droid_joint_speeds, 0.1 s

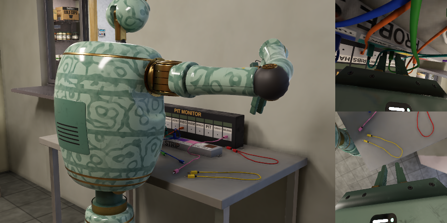R joints 91 87 -68 120 146 -111 -7, 371 -364 1085, 6 29 -96, 98 -22 -1, 23. L joints 87 43 -122 107 39 -97 -27, 555 303 872, 76 39 -52, -46 89 1, 23. Torso joints 329. Base. Camera -782 -1026 1311, 72 68 -18, 69 -73 0

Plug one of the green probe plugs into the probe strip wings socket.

[0.00, 0.01, 0.00, 0.00, 0.00, 0.00, 0.00, 0.79, 0.01, 0.02, 0.03, 0.12, 0.07, -0.14, 0.04, 0.79, 0.000, 0.000, 0.000, 0.00]
